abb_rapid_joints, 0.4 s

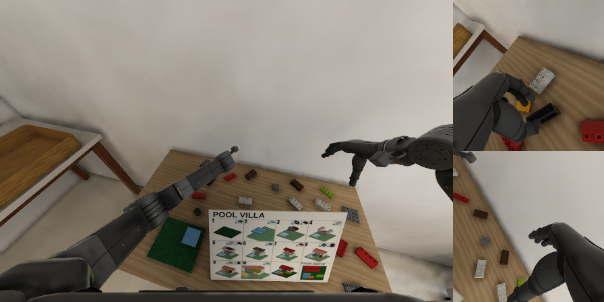R joints -2 66 19 127 71 -81 13, 368 -368 326, 0 0 -100, 96 26 0, 96, tips 15 -12 123, 21 106 124, 4 106 125, -13 107 122, -28 104 102. L joints 43 5 -60 69 2 -99 102, 515 80 70, 0 0 -100, -58 -81 0, 32, tips 15 -23 124, 24 -70 126, 6 -70 125, -10 -40 66, -22 -40 59. Torso joints 374. Base. Head 0 47. Camera 72 -3 726, 68 0 -73, 0 -100 0
T_ROB_R: MoveAbsJ [-1.9,66.5,18.9,126.6,70.8,-80.7,13.1], vmax, fine, tool0;
T_ROB_R: g_MoveTo 96.0;
T_ROB_R: Set_thumb [15.0,-12.1,123.0];
T_ROB_R: Set_index [21.1,105.7,124.2];
T_ROB_R: Set_middle [4.0,106.4,125.3];
T_ROB_R: Set_ring [-12.5,106.7,121.6];
T_ROB_R: Set_little [-28.2,104.4,102.2];
T_ROB_L: MoveAbsJ [42.8,4.6,-59.9,68.6,1.9,-99.1,102.0], vmax, fine, tool0;
T_ROB_L: g_MoveTo 31.7;
T_ROB_L: Set_thumb [15.3,-23.3,124.3];
T_ROB_L: Set_index [23.7,-70.2,125.7];
T_ROB_L: Set_middle [6.0,-70.0,125.3];
T_ROB_L: Set_ring [-9.8,-40.5,66.4];
T_ROB_L: Set_little [-21.8,-39.5,59.1];
Set_torso [373.7];
Set_base [0.0,0.0,0.0];
Set_head [0.0,47.0];

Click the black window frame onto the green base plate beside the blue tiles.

T_ROB_R: Set_thumb [14.9,-12.0,123.1];
T_ROB_R: Set_index [21.1,105.6,124.3];
T_ROB_R: Set_ring [-12.6,106.7,121.6];
T_ROB_R: Set_little [-28.2,104.3,102.2];
T_ROB_L: MoveAbsJ [41.6,3.3,-60.3,63.8,0.7,-94.9,103.3], vmax, fine, tool0;
T_ROB_L: g_MoveTo 32.2;
T_ROB_L: Set_thumb [15.3,-23.5,124.3];
T_ROB_L: Set_middle [6.0,-70.1,125.3];
T_ROB_L: Set_ring [-9.8,-40.5,66.6];
T_ROB_L: Set_little [-21.6,-39.5,59.2];
Set_base [0.0,0.1,0.0];
